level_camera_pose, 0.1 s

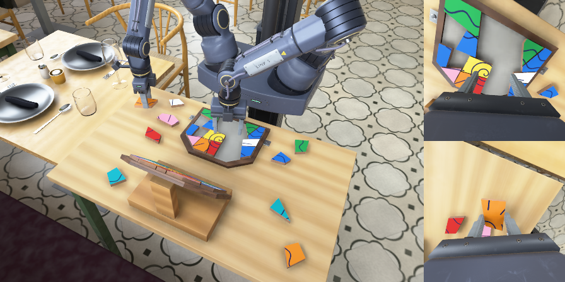R -247 729 907, 0 100 0, 5 0 100, 45. L 49 729 748, -1 100 0, 99 1 -11, 71. Base. Camera 789, 0 72 69, 100 1 0
R438682477500600500505500600045 L512682437499600500599501489071 B500500500

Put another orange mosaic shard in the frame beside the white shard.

R447682471500600500468500595035 L525682431500600500596500527071
